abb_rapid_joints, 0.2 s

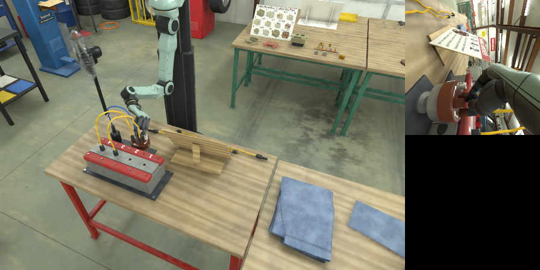R joints 28 8 110 54 -75 -99, 641 -96 150, 73 -10 -67, 36 89 27, 1, tips 13 43 147, 22 72 150, 8 54 76, -14 52 68. Torso joints 669. Base. Camera 1749 381 1186, -73 -8 -67, -9 100 -2
MoveAbsJ [28.1,7.6,110.5,54.3,-75.2,-98.9], vmax, fine, tool0;
g_MoveTo 1.3;
Set_thumb [13.1,42.9,147.1];
Set_index [21.9,72.2,149.8];
Set_middle [8.5,54.3,75.7];
Set_ring [-13.6,52.1,67.6];
Set_torso [669.1];
Set_base [0.0,0.0,0.0];

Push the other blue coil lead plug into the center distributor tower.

MoveAbsJ [27.8,7.9,109.7,53.4,-75.5,-98.8], vmax, fine, tool0;
g_MoveTo 0.0;
Set_thumb [23.6,75.9,132.9];
Set_index [27.6,37.7,133.6];
Set_middle [8.5,53.5,76.4];
